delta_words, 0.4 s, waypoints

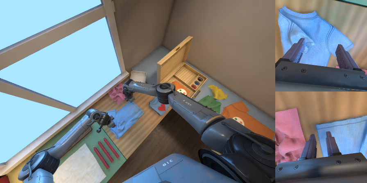R -74 884 289, 0 100 0, 70 0 -72, 28. L -232 855 74, 0 100 0, -70 0 72, 81. Base. Head -25 67. Camera 952, 0 92 40, 100 0 0

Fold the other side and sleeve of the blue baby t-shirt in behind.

R right 0 L left 7 down 4 away 8 tipaway 0 close 13 B500500500
